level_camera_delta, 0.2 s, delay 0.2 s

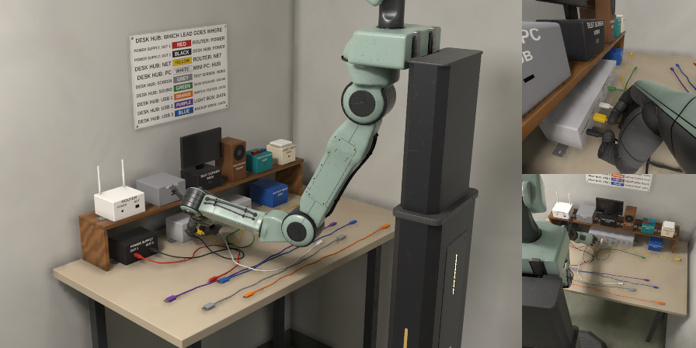R -209 932 2191, -39 83 41, 71 -2 70, 3, tips 22 40 128, 24 73 131, 8 52 89, -13 48 80. Base. Camera 1760, 0 32 95, 100 0 0

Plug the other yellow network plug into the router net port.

R542488498500500500505t500497500i499503500m500500499r500500500 B500500500
